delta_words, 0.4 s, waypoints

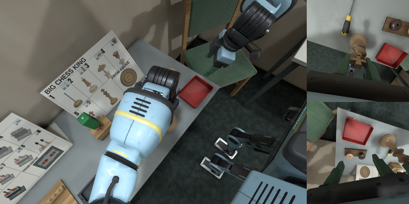R 153 507 353, -34 94 7, -22 -1 -98, 76. L -19 539 187, -1 100 0, 57 1 82, 39. Base. Camera 762, -12 92 37, 99 12 0

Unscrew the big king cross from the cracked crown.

R right 0 L away 1 ccw 27 close 15 B500500500
